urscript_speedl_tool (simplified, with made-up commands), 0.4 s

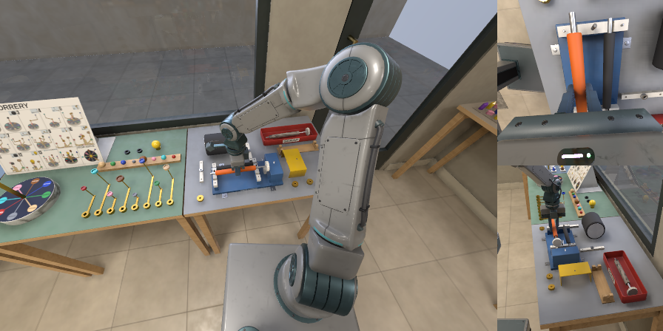R -45 597 447, 0 100 0, -16 0 99, 19. Base. Camera 695, 0 78 62, 100 0 0

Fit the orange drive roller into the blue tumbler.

speedl(in_tool([0.002, -0.001, 0.055, 0.00, -0.01, 0.00]), a=5)
rq_move(255)
set_base([0.000, 0.000, 0.000])
